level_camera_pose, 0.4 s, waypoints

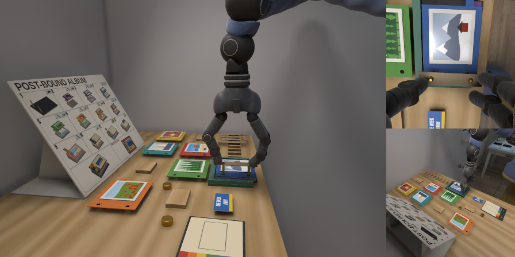R 106 225 625, 2 100 1, 99 -2 -16, 69, tips 0 -46 176, 15 51 178, -15 40 176. Base. Camera 295, 0 23 97, 100 1 0
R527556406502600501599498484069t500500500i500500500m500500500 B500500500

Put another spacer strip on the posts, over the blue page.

R527558406502600501599498484054t500508499i500489499
